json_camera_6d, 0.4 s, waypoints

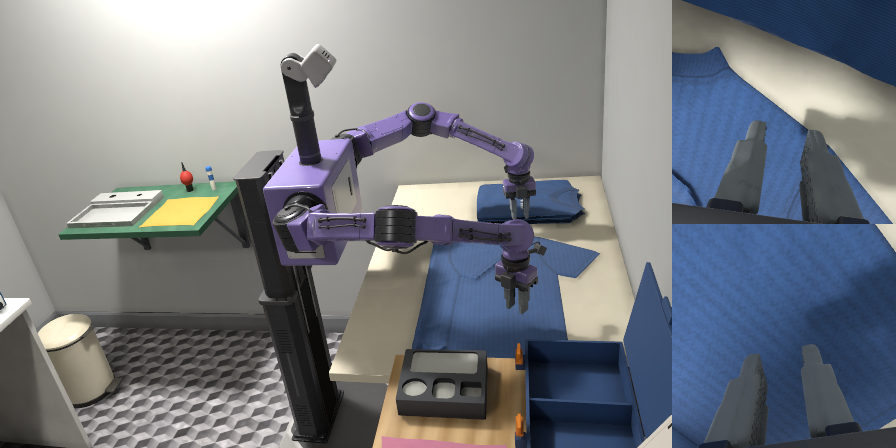R 473 211 1606, 16 87 46, 67 24 -70, 28. L 605 -32 2025, 16 88 45, 99 -11 -13, 28. Base. Camera 1068, -17 -88 -45
{"right": {"position": [0.473, 0.211, 1.606], "rotation": [0.721, -0.421, 0.551, 0.674, 0.240, -0.698], "gripper": 0.028}, "left": {"position": [0.605, -0.032, 2.025], "rotation": [0.062, -0.463, 0.884, 0.985, -0.113, -0.129], "gripper": 0.028}, "base": [0.000, 0.000, 0.000]}

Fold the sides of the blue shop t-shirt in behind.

{"right": {"position": [0.500, 0.208, 1.603], "rotation": [0.726, -0.419, 0.545, 0.669, 0.244, -0.702], "gripper": 0.032}, "left": {"position": [0.635, -0.038, 2.027], "rotation": [0.047, -0.464, 0.884, 0.984, -0.129, -0.120], "gripper": 0.032}, "base": [0.000, 0.000, 0.000]}
